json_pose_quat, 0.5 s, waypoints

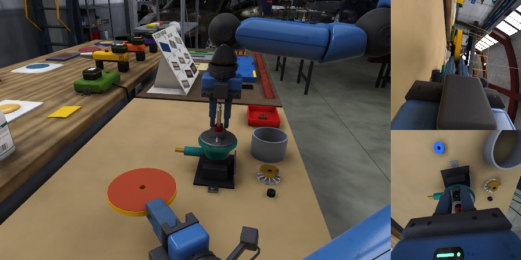R 522 -96 122, 0 0 -100, -97 -26 0, 24. L 523 230 95, 80 -59 0, 0 0 100, 10. Base. Camera 336 523 416, 34 -83 -44, -92 -39 1
{"right": {"position": [0.522, -0.096, 0.122], "rotation": [0.000, 0.793, -0.609, 0.001], "gripper": 0.024}, "left": {"position": [0.523, 0.230, 0.095], "rotation": [0.632, 0.630, 0.319, 0.319], "gripper": 0.010}, "base": [0.000, 0.000, 0.000]}

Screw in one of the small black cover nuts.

{"right": {"position": [0.527, -0.093, 0.122], "rotation": [0.000, 0.955, -0.296, 0.000], "gripper": 0.012}, "left": {"rotation": [0.633, 0.629, 0.318, 0.319], "gripper": 0.000}}
